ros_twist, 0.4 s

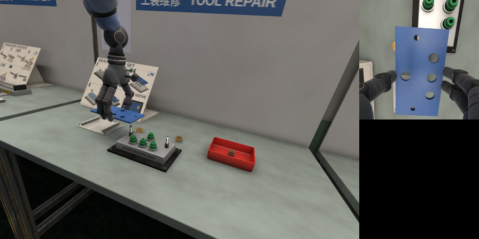R 573 -481 110, 1 1 -100, -99 17 -1, 87, tips 0 -55 177, 15 54 178, -15 55 178. Base. Camera 10 -823 351, 92 15 -37, 21 -97 11

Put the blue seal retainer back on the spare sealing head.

twist: {linear: {x: -0.095, y: -0.214, z: -0.002}, angular: {x: 0.00, y: 0.00, z: 0.00}}
gripper: {position: 0.072}
thumb: {thumb_x: 0.000, thumb_y: 0.000, thumb_z: 0.000}
index: {index_x: 0.000, index_y: 0.000, index_z: 0.000}
middle: {middle_x: 0.000, middle_y: 0.000, middle_z: 0.000}
cmd_vel: {linear: {x: 0.000, y: 0.000}, angular: {z: 0.000}}
